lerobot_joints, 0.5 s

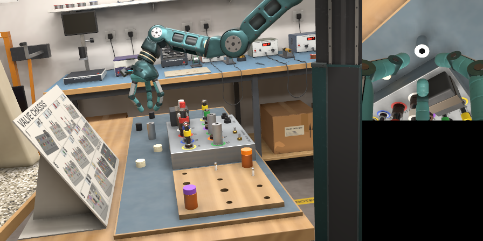R joints 62 43 62 28 -78 135, 396 -475 129, 0 1 -100, -96 27 1, 40, tips 0 -29 153, 25 14 152, -24 14 152. Torso joints 751. Base. Camera 1274 640 452, -65 -71 -26, -71 69 -10
{"j1.pos": 61.6, "j2.pos": 43.5, "j3.pos": 62.5, "j4.pos": 28.4, "j5.pos": -77.9, "j6.pos": 135.4, "grip.pos": 27, "thumb_x.pos": 0.0, "thumb_y.pos": -28.9, "thumb_z.pos": 152.6, "index_x.pos": 24.5, "index_y.pos": 14.2, "index_z.pos": 152.2, "middle_x.pos": -24.4, "middle_y.pos": 14.1, "middle_z.pos": 152.4, "t1.pos": 750.8, "forward.pos": 0.0, "left.pos": 0.0, "turn_left.pos": 0.0}

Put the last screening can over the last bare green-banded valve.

{"j1.pos": 61.5, "j2.pos": 42.6, "j3.pos": 56.4, "j4.pos": 29.0, "j5.pos": -71.2, "j6.pos": 132.1, "grip.pos": 27, "thumb_x.pos": 0.0, "thumb_y.pos": -28.3, "thumb_z.pos": 152.5, "index_x.pos": 23.8, "index_y.pos": 13.8, "index_z.pos": 152.3, "middle_x.pos": -24.3, "middle_y.pos": 14.5, "middle_z.pos": 152.4, "t1.pos": 750.8, "forward.pos": 0.0, "left.pos": 0.0, "turn_left.pos": 0.0}
